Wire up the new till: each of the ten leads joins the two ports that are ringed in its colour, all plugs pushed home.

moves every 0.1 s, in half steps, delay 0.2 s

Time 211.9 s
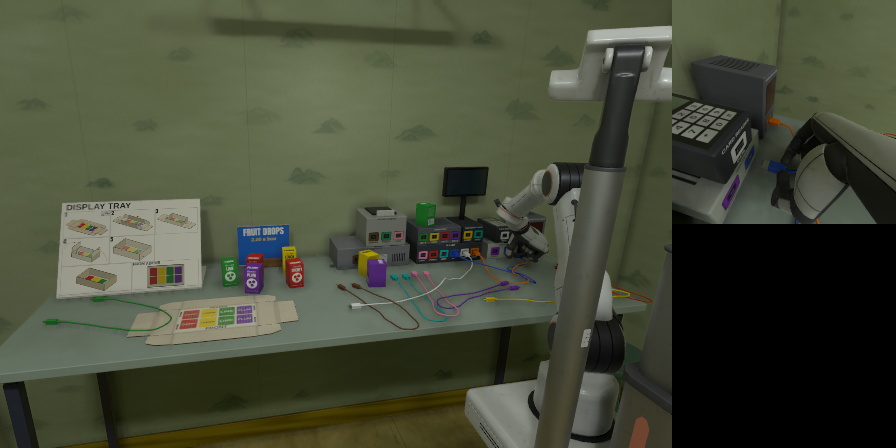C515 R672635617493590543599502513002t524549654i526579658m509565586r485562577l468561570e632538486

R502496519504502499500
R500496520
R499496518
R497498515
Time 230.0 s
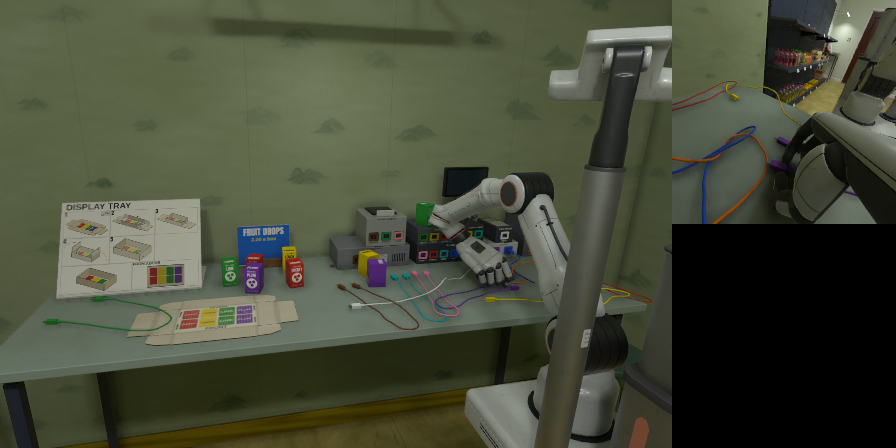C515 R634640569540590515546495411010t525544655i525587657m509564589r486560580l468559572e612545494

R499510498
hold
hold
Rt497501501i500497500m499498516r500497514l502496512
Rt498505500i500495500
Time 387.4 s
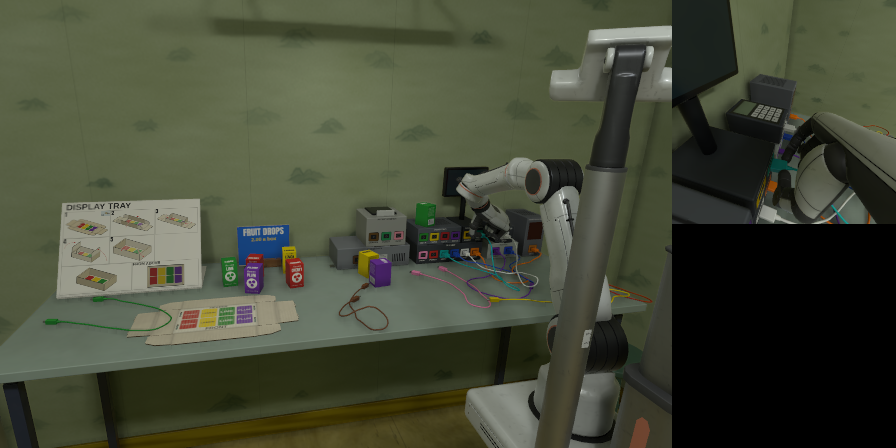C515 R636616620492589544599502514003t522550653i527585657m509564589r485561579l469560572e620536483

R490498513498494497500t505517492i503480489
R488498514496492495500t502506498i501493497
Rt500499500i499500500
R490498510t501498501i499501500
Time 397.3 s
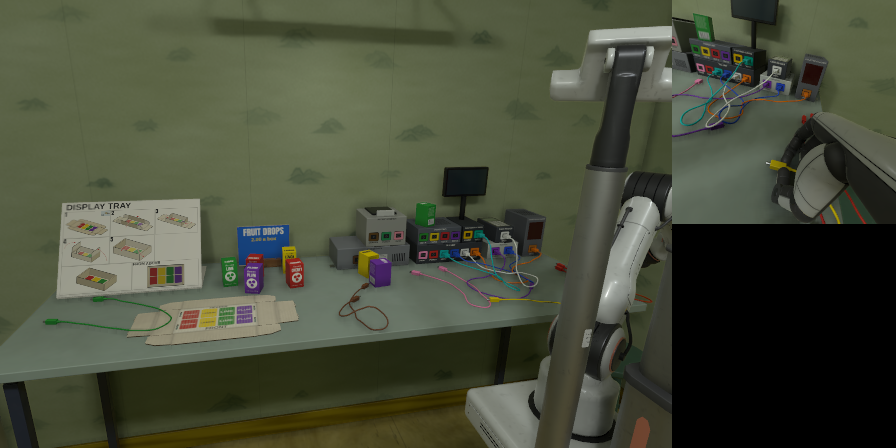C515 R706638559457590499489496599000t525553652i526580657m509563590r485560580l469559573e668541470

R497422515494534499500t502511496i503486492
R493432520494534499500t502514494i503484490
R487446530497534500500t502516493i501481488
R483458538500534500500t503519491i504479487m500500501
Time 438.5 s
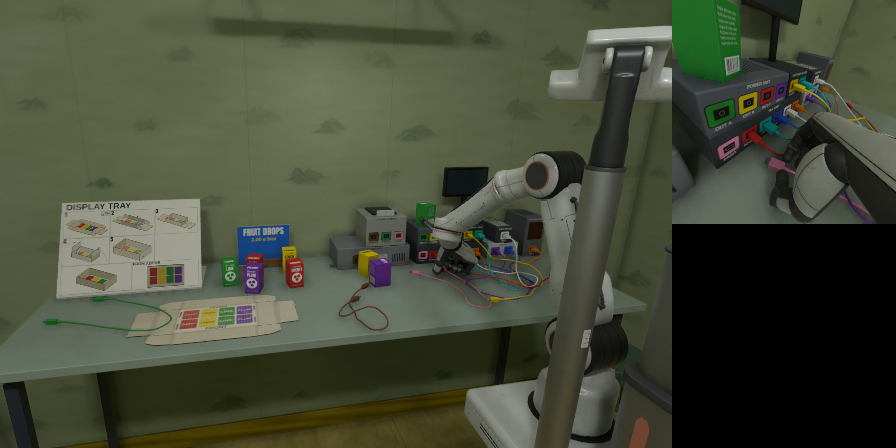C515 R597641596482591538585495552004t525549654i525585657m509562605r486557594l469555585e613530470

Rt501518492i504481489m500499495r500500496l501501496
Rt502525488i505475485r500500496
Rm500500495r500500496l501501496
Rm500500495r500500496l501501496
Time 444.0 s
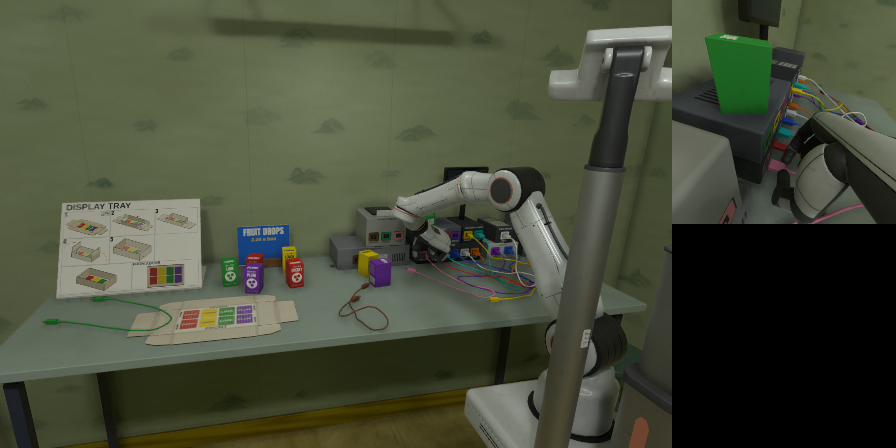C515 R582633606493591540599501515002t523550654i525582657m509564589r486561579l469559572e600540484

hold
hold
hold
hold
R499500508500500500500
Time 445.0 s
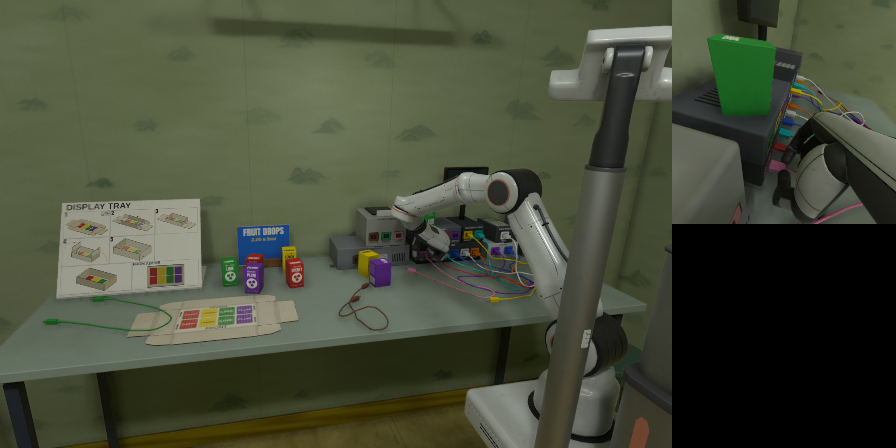C515 R582633607496591541599499512002t522550654i525583658m509564589r486561579l469559572e599542486

hold
R499498506
R500498500500496500500
R500498497500494500500
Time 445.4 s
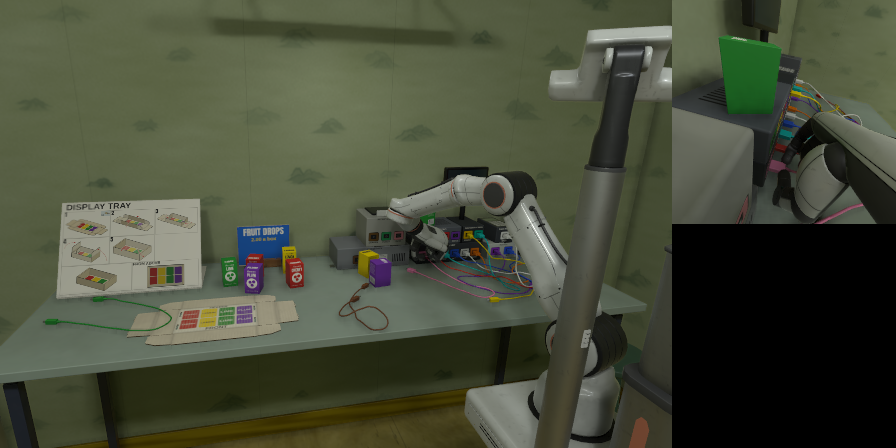C515 R582633608500591541599495512002t522550654i525582658m509564589r486561579l469559572e598544487

R502498496
R501498502500500500500
R499498508500504500500t504524487i505475484m500500499
R497498512t503520490i504479488r500501499l500501500
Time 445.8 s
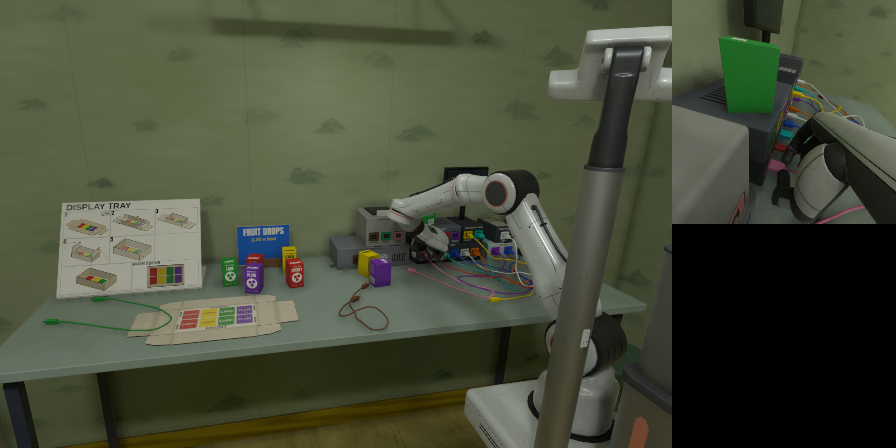C515 R582633607498591541599495514002t523550654i525582658m509564589r486561579l469559572e598542486

R496498518500502500500t504522489i505477486
Rt505524488i504475484
Rt506525487i503473483l501500500
Rt508525487
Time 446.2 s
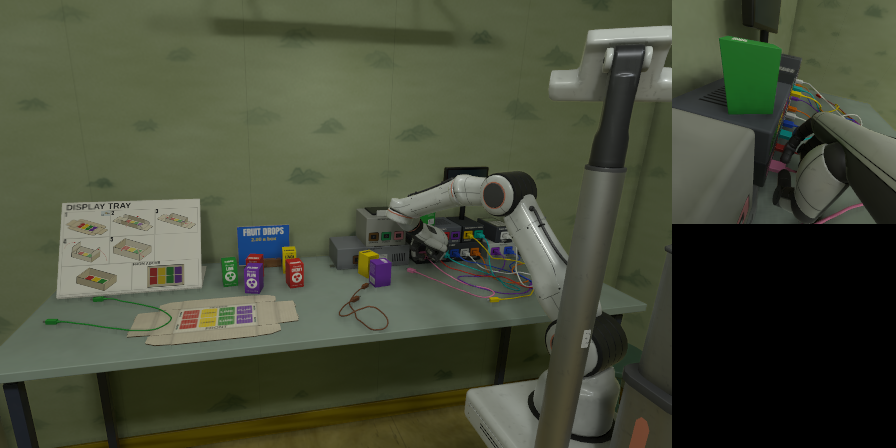C515 R582633608500591541599495511001t521551654i528582658m509564588r486562579l468560572e597544488

hold
Rt506519491i504479488r499500500
R496500508499496498500t502507497i501492496r499500500
R495500506499494498500t501499500i501500500r501500500l499500500
Rt500498500i500501500r501500500l500501500
Rt500497501i500501500l501500500
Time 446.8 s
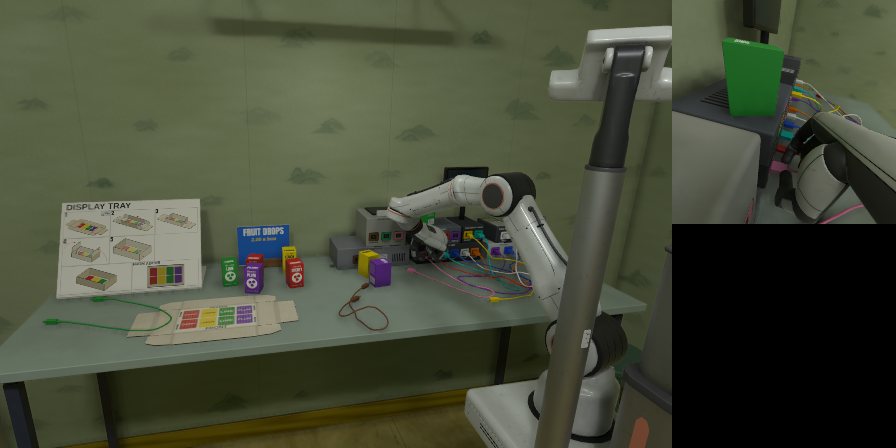C515 R582632609500591541599495511001t519551654i525583658m509564588r485562579l468560572e597544488

R500498500t500497500i500502499l501500500
R500492497t501494500i500506499m500499503r499499502l500499502
R502482496t503496500m500499508l501496504
R504472492t504498501i499503499m500500510r500497508l502495506
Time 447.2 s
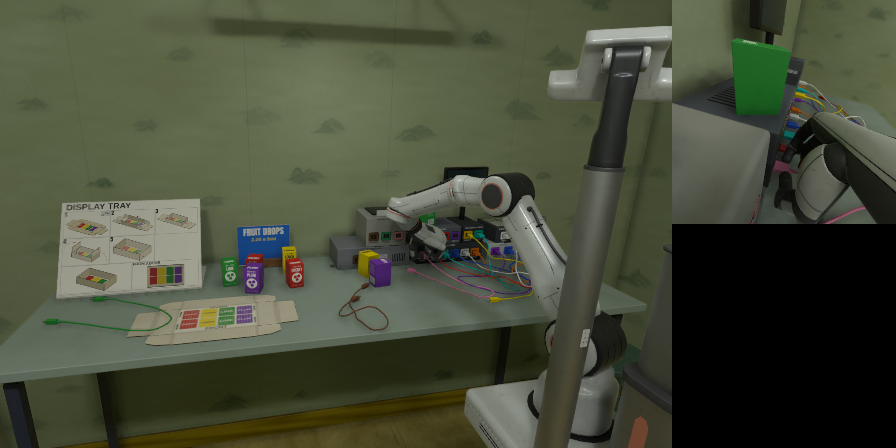C515 R581632610499591541599495513005t519548654i525586658m509564588r486562579l468560572e597545488

R507464480501498502500t504500501m500500509r500498505l501498505
R509462466501496504500i500499500m500499508r500498509l501499504
R512466456499496506500i500499500m500498506r500499507
R512476456499498506500m500499505r500499507l501500502
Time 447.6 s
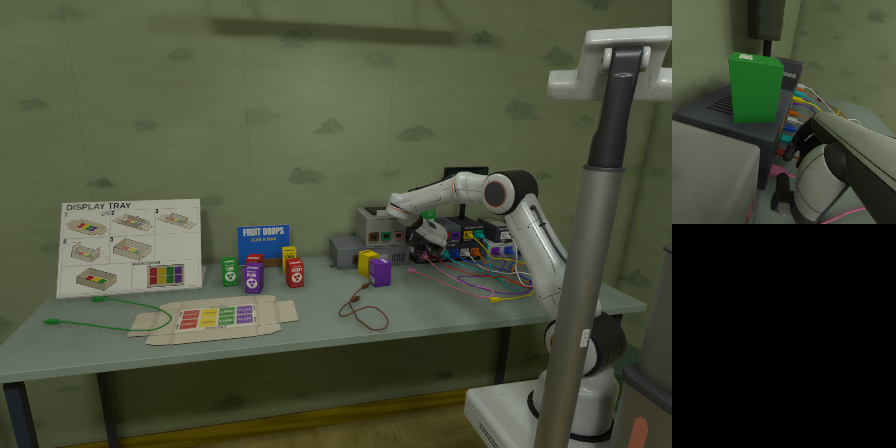C515 R581627608499591541599495514011t523544654i525590657m509563598r486559585l469556577e599542485

R507488467r500500503l501500502
R505494481500498503500r500500502l501500502
Rl500500503
hold
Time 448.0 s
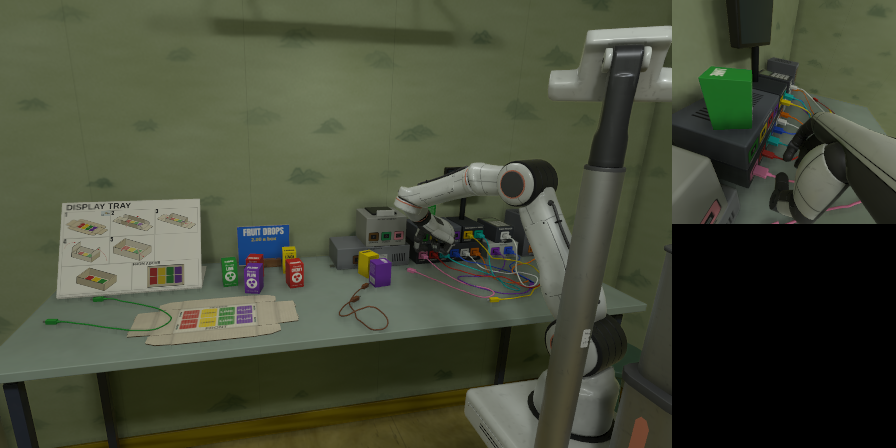C515 R583622599495591541599499516010t524544655i525590657m509561605r486557593l470556580e603535477

Rl500500503
hold
R504496495500502500500t500502500i500496500
R512480489500510500500t501504499i501495498m500500499r500500499l501500499
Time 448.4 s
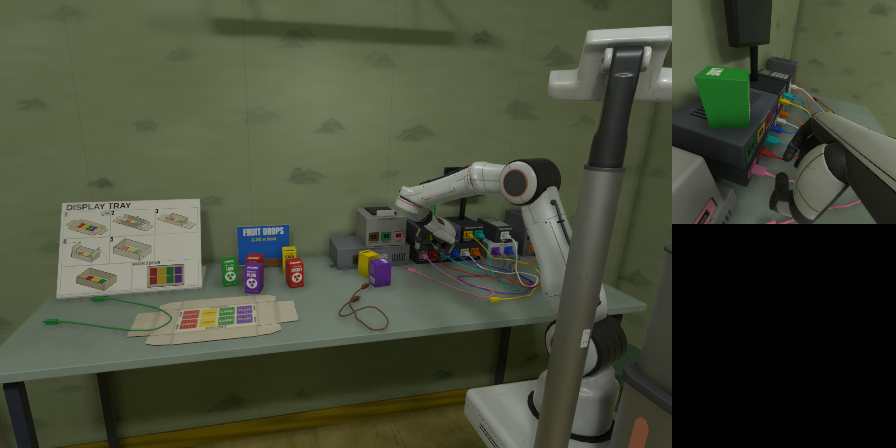C515 R583622599494591541599499517010t524544655i525590657m509561605r486557594l469556584e604534476

R521462481500518500500t500501500i500497499m500501500r500499500l501500500
R535448471500526500500t501504498i501495497m500500499r500500498l501500499
R547446462500532500500t501509496i502490496m500500496r500500496l500501497
R555462453500536500500t501500500i500499500m500500501r499500500l500500501
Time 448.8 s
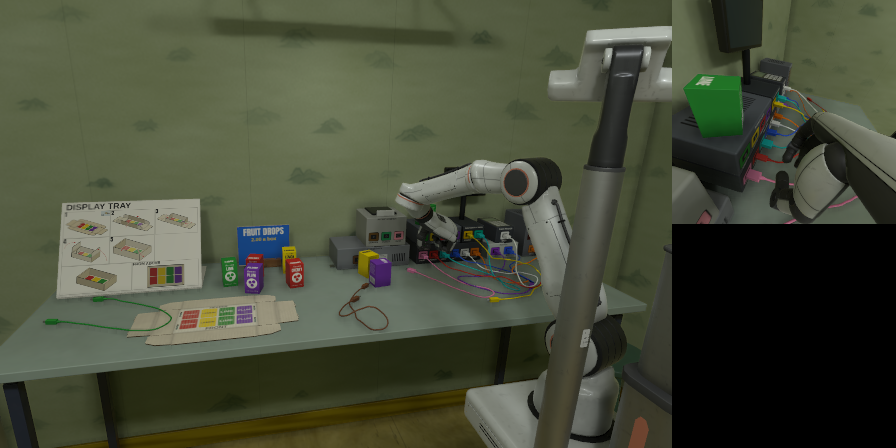C515 R586618597496591542600499510006t524547654i525586656m509561605r486557594l470555584e604534475

R561484448500536500500t499497502i499504502r500500502
R567496446499538498500l500500502
R569498445497538500500
R568500444497538500500i500501501
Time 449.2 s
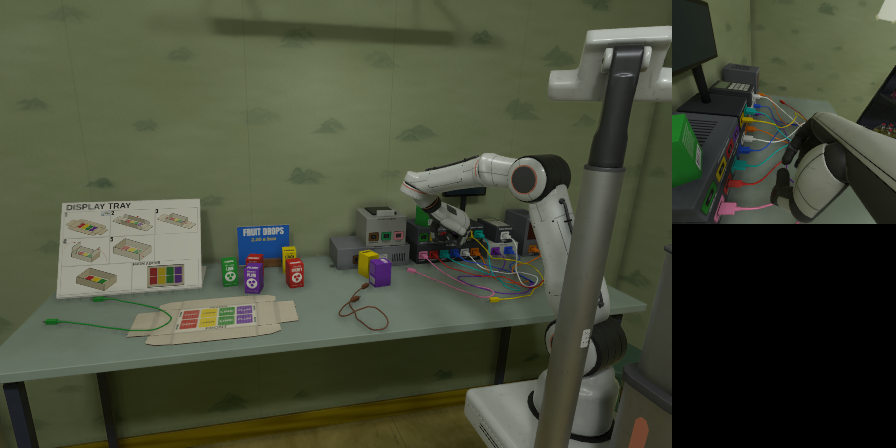C515 R597610588506591542599500485002t525549653i526583655m509562605r486557593l470555584e607532472

R568502444499538498500
R568504444499538498500
R570508444499538498500
R569512445497538500500
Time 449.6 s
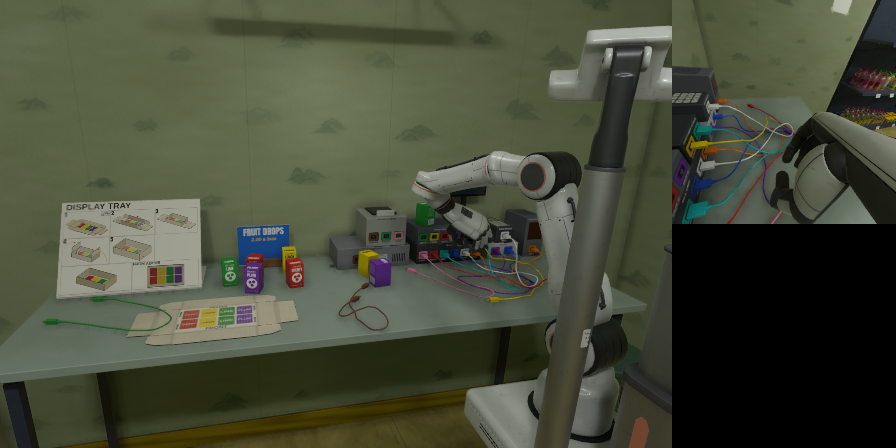C515 R612610576517591539591500459006t524547655i525586657m509562606r486557594l469556584e611530469

R569512445497538500500
R567514446499538498500
R566518445499538498500
R559534452499536498500
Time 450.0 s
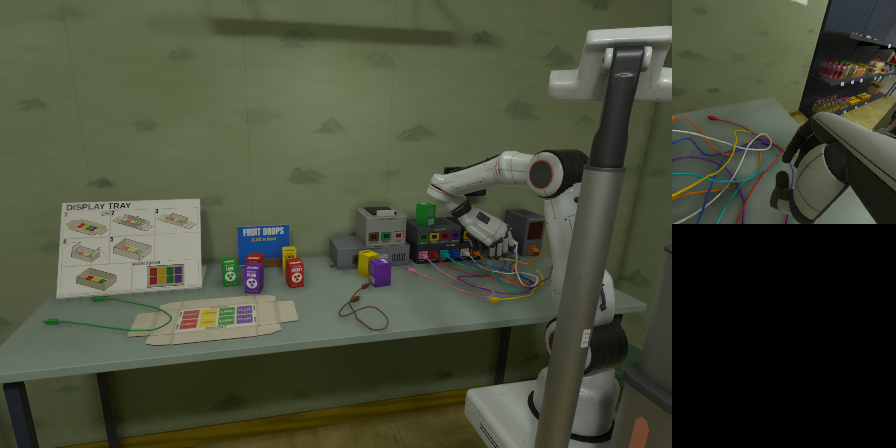C515 R627612564527591532577500436006t524547655i525587657m509562606r486557594l469556584e615528467

R550552460497534500500
R538560471497528500500
R529554478499522498500
R519542483500516500500
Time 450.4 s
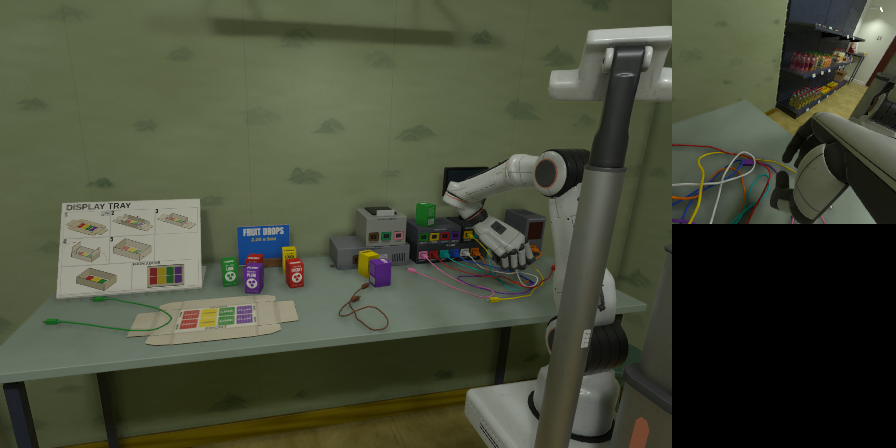C515 R638618555534591526560500420006t524547655i525587657m509562606r486557594l469556584e618528468

R513530488500510500500
R507514492498506501500
hold
hold
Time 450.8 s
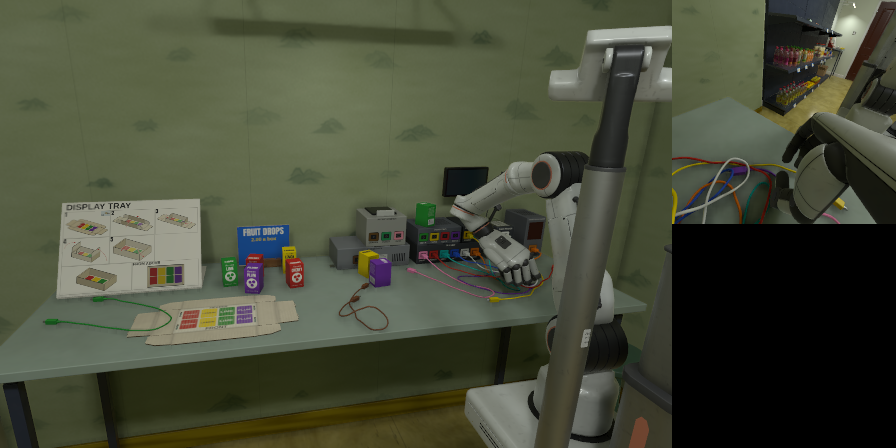C515 R644629550538590519546499411006t524547655i525587657m509562606r486557594l469556584e619530472

hold
Rt494498507i503492502
Rt493502508
Rt494502507i503492502
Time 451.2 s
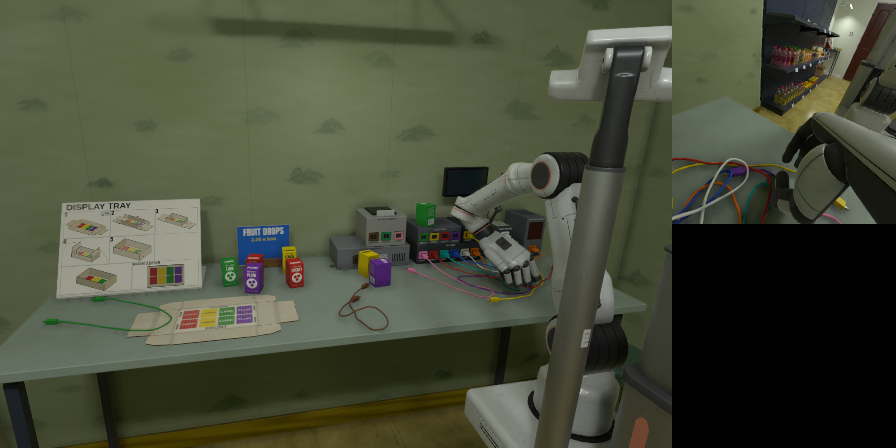C515 R644630549538591518546499411006t524547655i525587657m509562606r486557594l469556584e619530473

Rt497501505i502498503
Rt498499504i501501504
Rt498498504i500503504
Rt499498503i500504504
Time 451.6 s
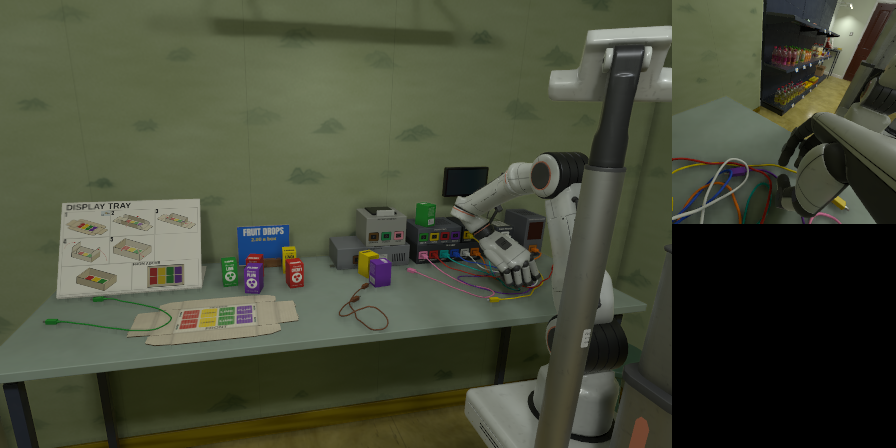C515 R644630549538591518546499411001t517547664i529578661m509562606r486557594l469556584e619530473

Rt499497503i500504504
Ri500504504
Rt499497502i500504503
Rt499498502i500504503
Rt499497502i500504503
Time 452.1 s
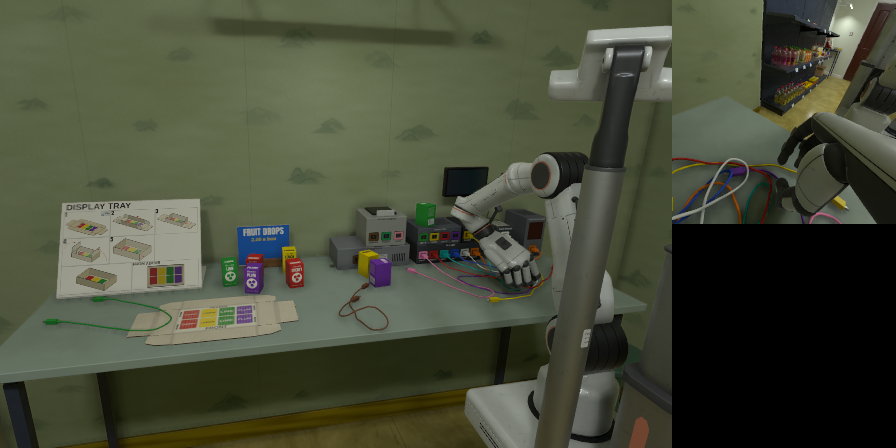C515 R644630549538591518546499411008t515544669i529585668m509562606r486557594l469556584e619530473

Rt515494505i501492501
Rt515506506i500492501
Rt512506506i500492501
Rt504512502i499492500
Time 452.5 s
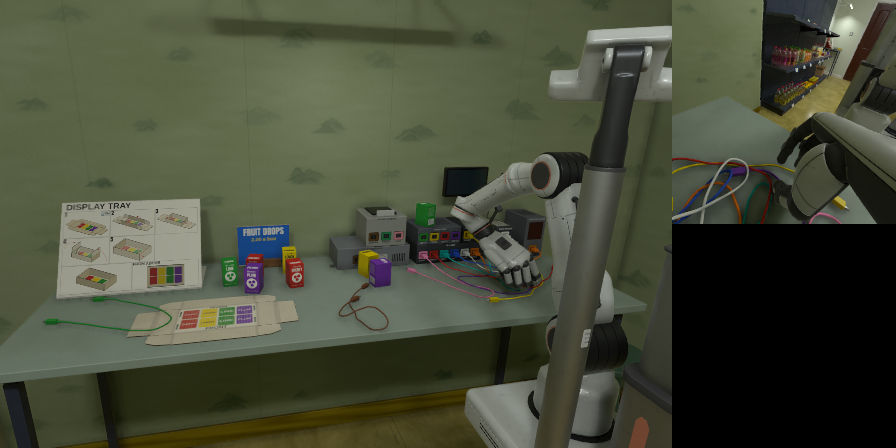C515 R644630549538591518546499411013t521538674i530584671m509562606r486557594l469556584e619530473

Ri500492500
Ri500492499
Ri500497501
Ri500500502
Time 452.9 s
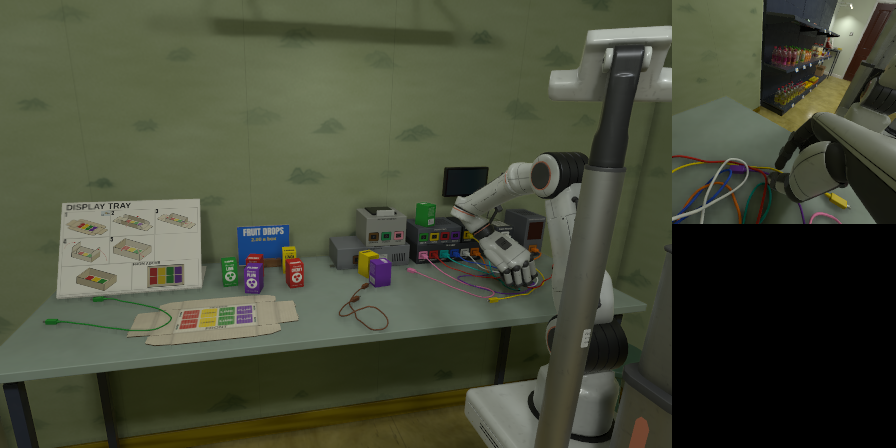C515 R644630549538591518546499411000t529549678i529575671m509562606r486557594l469556584e619530473

Ri500502503
Ri500503503
Ri500504503
Ri500505503
Ri500506503
R499498498500502500500i500503501
R493492498500512503500i500502501
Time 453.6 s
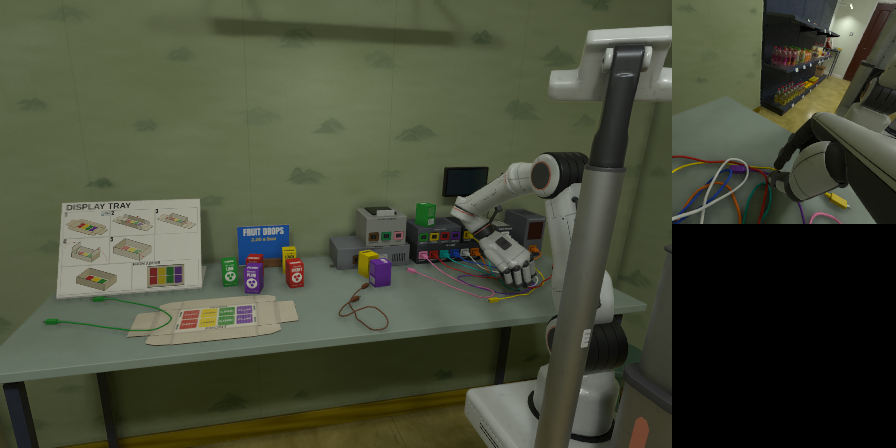C515 R644630549538591518546499411000t529551677i530577676m509562606r486557594l469556584e619530473

R486486498499522506500
R484486499499528506500
R483494498498528507500
R489514498498518504500
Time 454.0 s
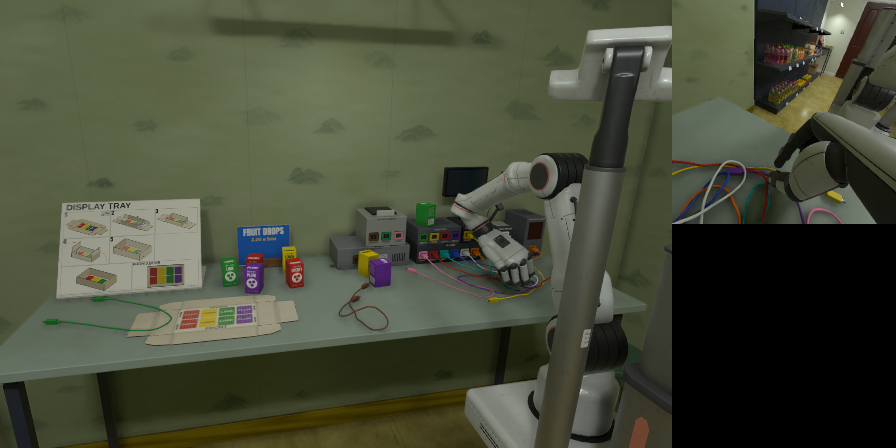C515 R643629549538591516540499408000t529551677i530580678m509562606r486557594l469556584e619531475

R497534500
R502536499
R500526497501500502500
R500512497
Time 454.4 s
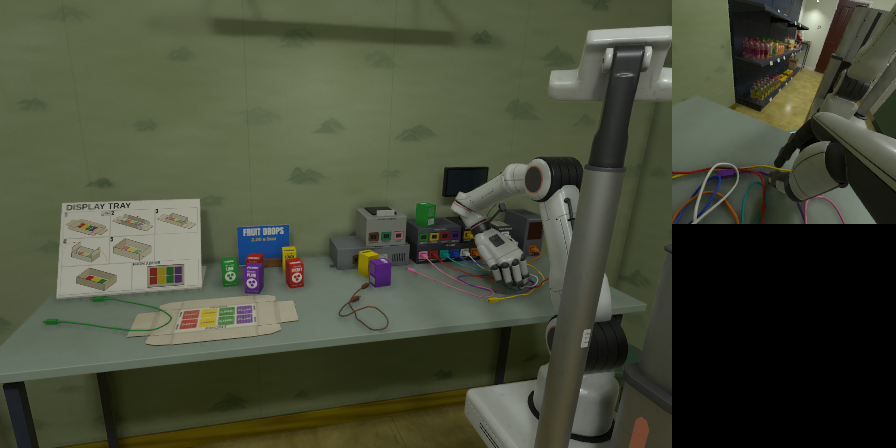C515 R640631549537592509525499403000t529551677i530581678m509562606r486557594l469556584e619534480

R500504497
hold
hold
Rt502516495i500493498
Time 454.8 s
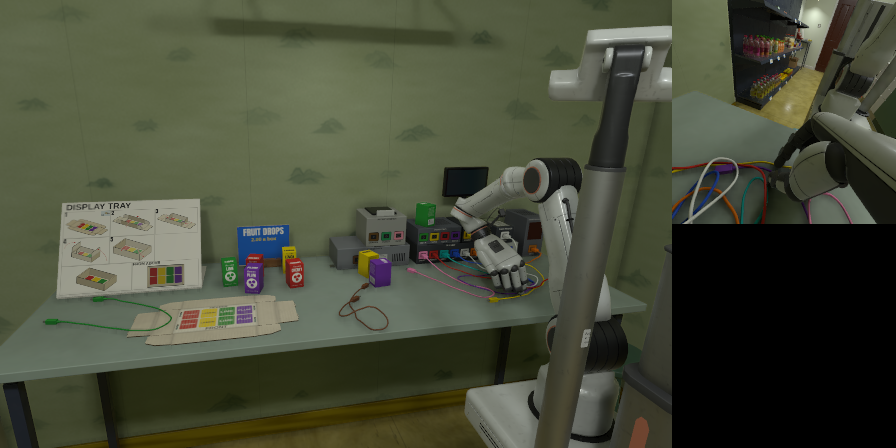C515 R640635549537593509525500403000t529551677i530580678m509562606r486557594l469556584e619534481

hold
Rt502516494
Rt502516493i500493497
hold
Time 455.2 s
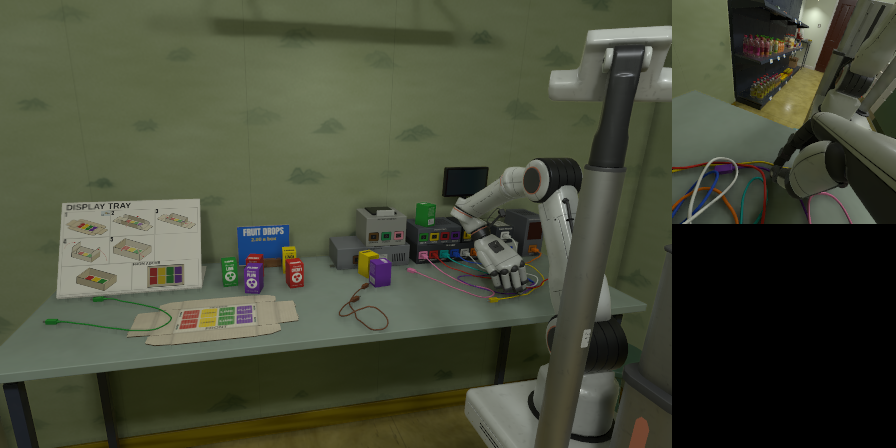C515 R640635549537593509525500403000t530560675i530578677m509562606r486557594l469556584e619534481

hold
Ri499493498
hold
hold
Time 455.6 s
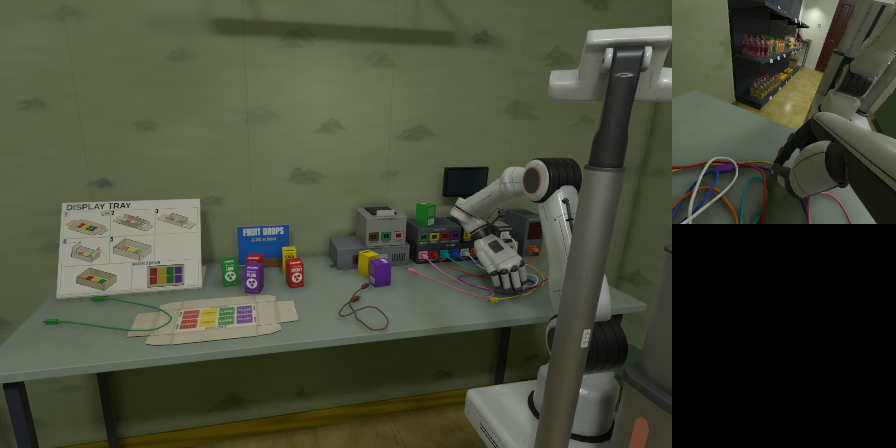C515 R640635549537593509525500403000t531563673i531579677m509562606r486557594l469556584e619534481

hold
R491490492
R478482484
R469478479500502500500i499493498
R463480478
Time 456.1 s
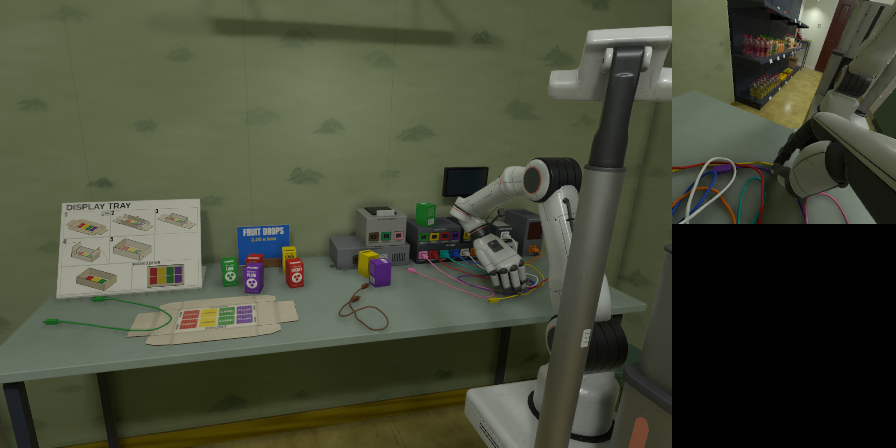C515 R638634548536593509525500403000t531564673i530580678m509562606r486557594l469556584e618534480

R463482478500504500500
R464482479
R471486482498504501500i500493498
R479490486
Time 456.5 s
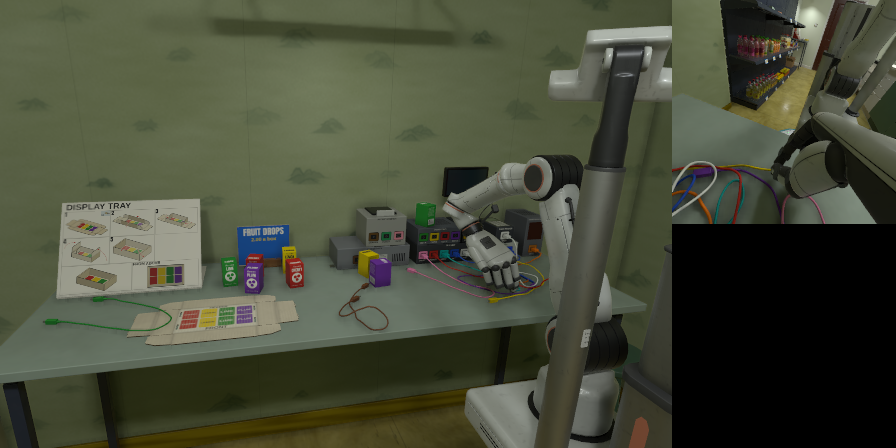C515 R631630543537592509523500403000t531564673i530580678m509562606r486557594l469556584e617532477

R490494493
hold
hold
Rt501512495
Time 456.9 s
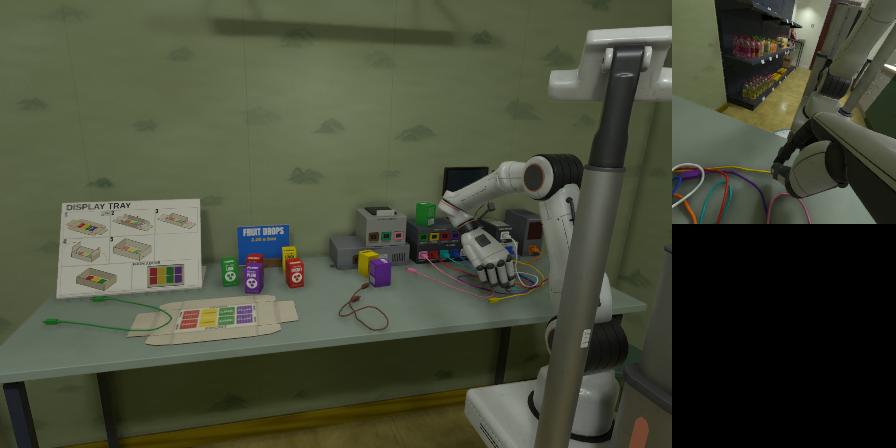C515 R626628541537593507521499402000t531565673i531581679m509562606r486557594l469556584e616532475

Rt499493503i499503500
hold
Rt499492503i499503500
Rt499494502i500503500
Rt499496502i500503500
Ri500503500
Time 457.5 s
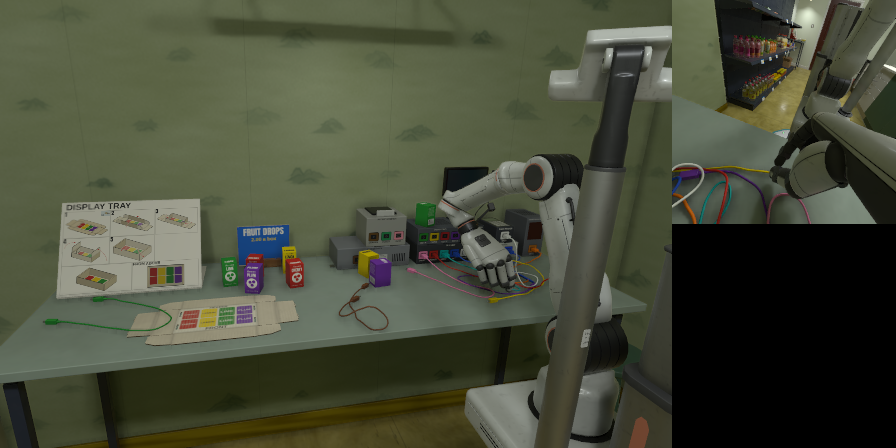C515 R626628541537593507521499402000t530560675i530583679m509562606r486557594l469556584e616532475

Ri500501500
hold
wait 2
R520500510499498506500
R540502523499498508500
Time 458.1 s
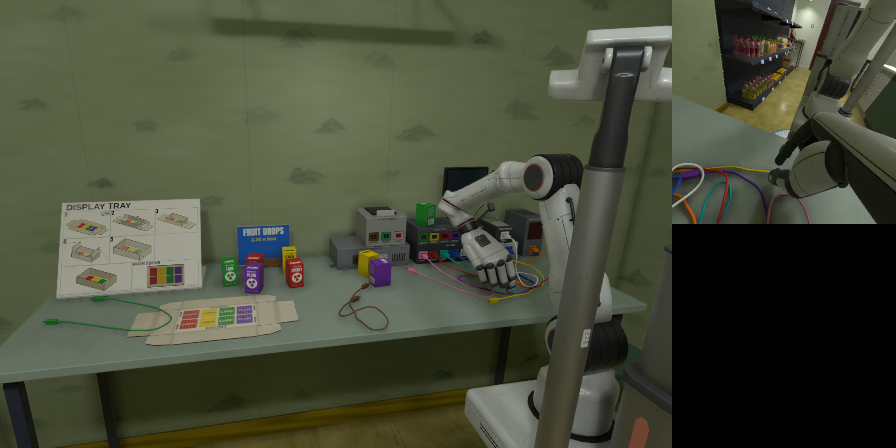C515 R626628541537593507521499402000t529554677i530586678m509562606r486557594l469556584e616532475

R552504528498498511500
R550504530497496512500
R548512526498496511500
R541520521500498507500
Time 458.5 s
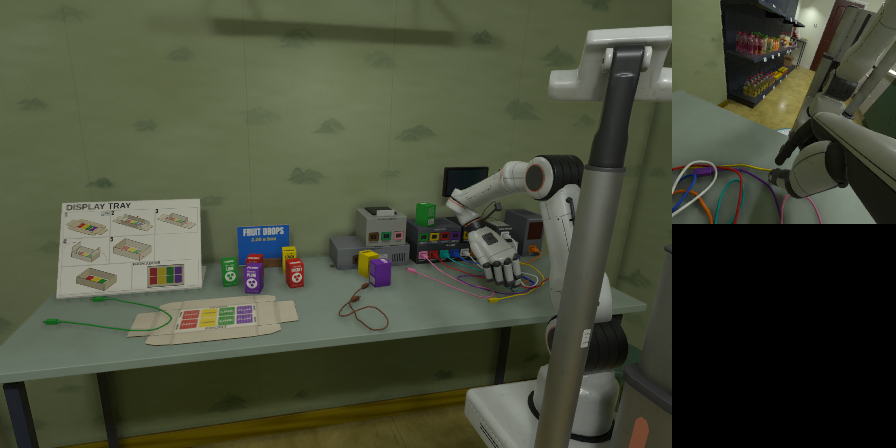C515 R633629545531595507523499403000t529554677i530586678m509562606r486557594l469556584e618532477

R527526512500498503500
R514526505
R504516499
R503504498
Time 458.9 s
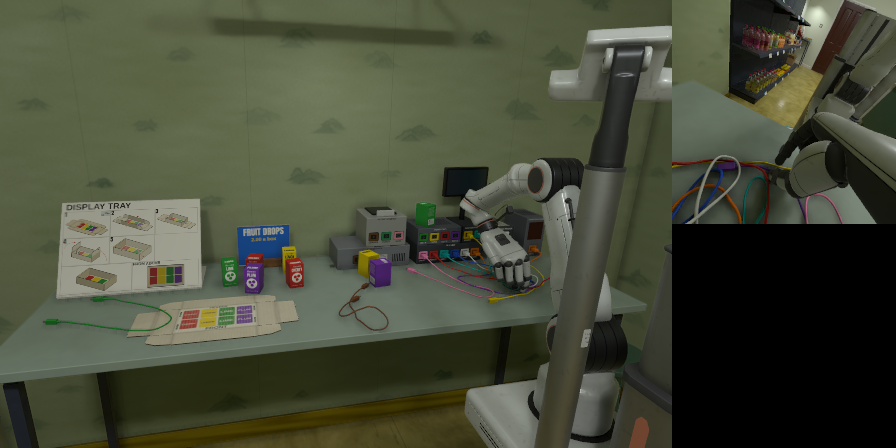C515 R641633550525597505524499403000t529554677i530586678m509562606r486557594l469556584e621535482

Rt500499500
hold
R502504499501500502500t501498500
R505502496500500510500
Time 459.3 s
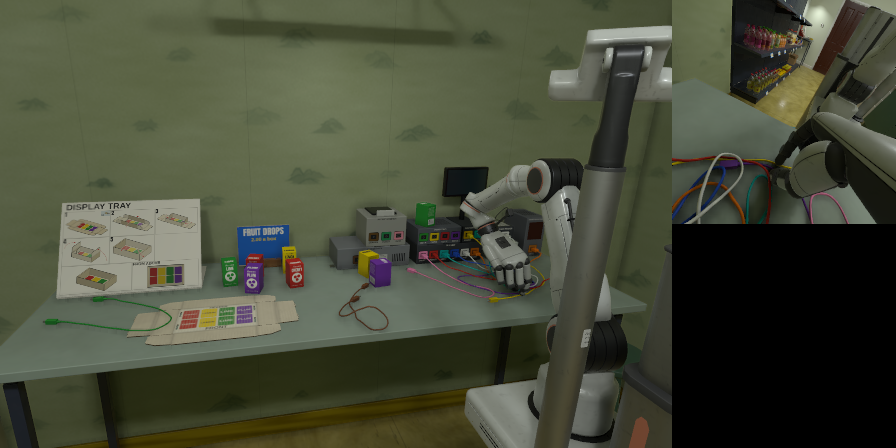C515 R642635550525597506525499403000t529555677i530586678m509562606r486557594l469556584e621535482

R509502496502500519500
R510502497504500525500t501500500i500501500
R509504498504500525500i500503500
R506504498502498516500t500501500
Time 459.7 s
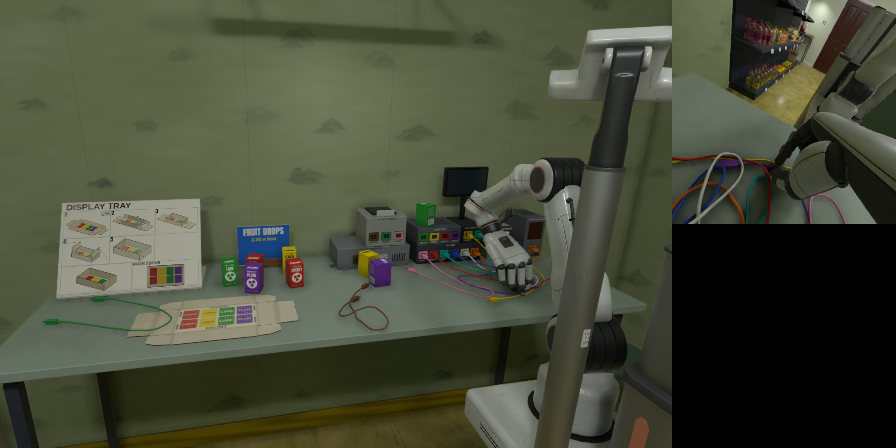C515 R642635550518598507525502403000t529554677i530585678m509562606r486557594l469556584e623534481

Ri500503500
Ri500504501
Ri500502501
Rt501509497i500497500
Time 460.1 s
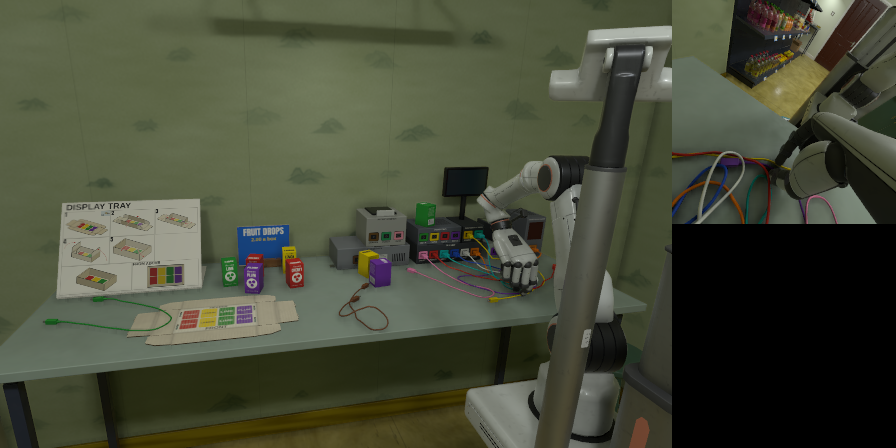C515 R643635550506599508525506403000t530554677i530586677m509562606r486557594l469556584e625533479

Ri500498500
hold
hold
hold
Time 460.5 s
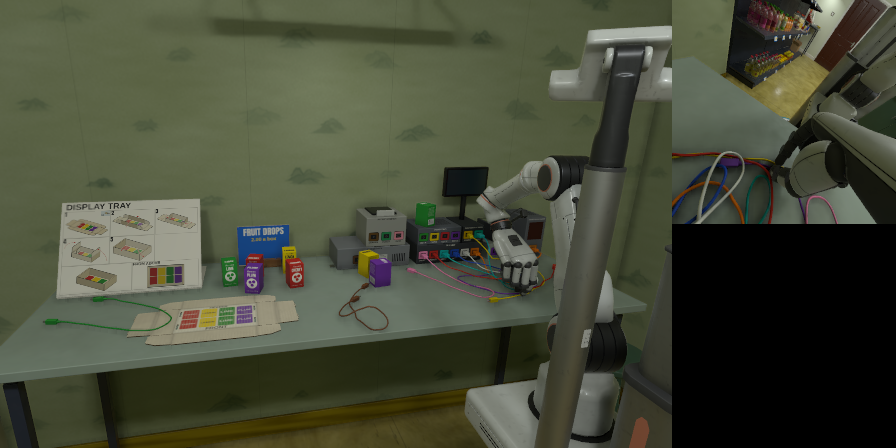C515 R643635550507599508525506403000t530561675i530584677m509562606r486557594l469556584e625533479

hold
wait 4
Rt498491503i500497500
Ri500498500
hold
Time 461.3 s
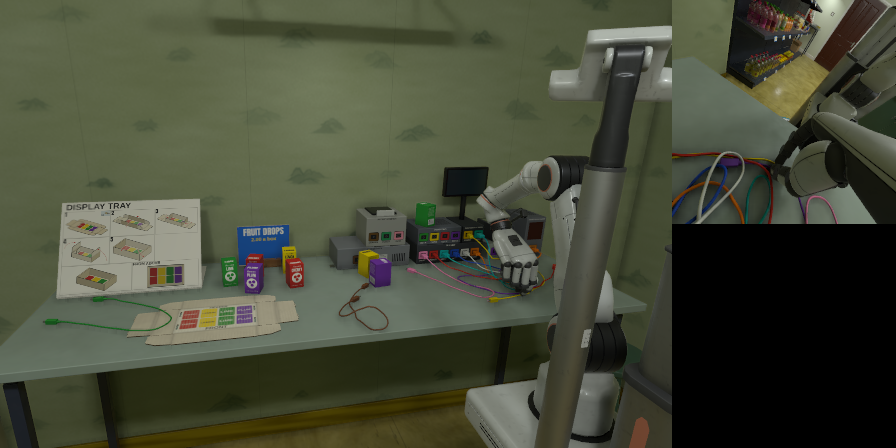C515 R643635550507599508525506403000t531563674i530584677m509562606r486557594l469556584e625533479

Rt500498501
hold
hold
hold
hold
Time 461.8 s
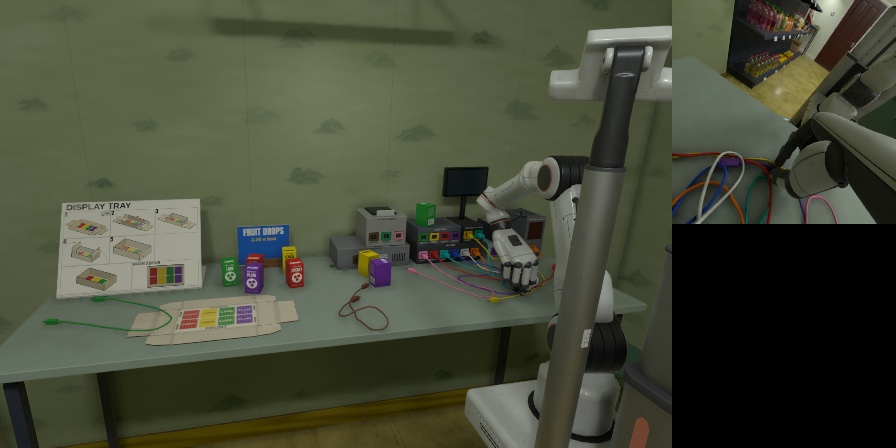C515 R643635550507599508525506403000t529555677i530583677m509562606r486557594l469556584e625533479

hold
R511502502500492500500
R522500503500482500500
R531500504500474500500
R531500504502470499500
R529500508502466499500
R524500509500466500500
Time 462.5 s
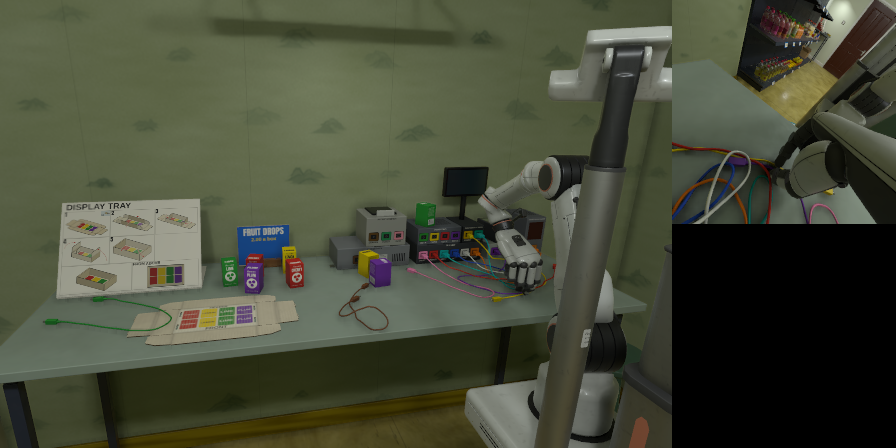C515 R646635551505600508536506407000t529555677i530581677m509562606r486557594l469556584e626532478

R524498509500468500500t500499499
R522498509502470499500
R514500505502482499500
R504500502502494499500
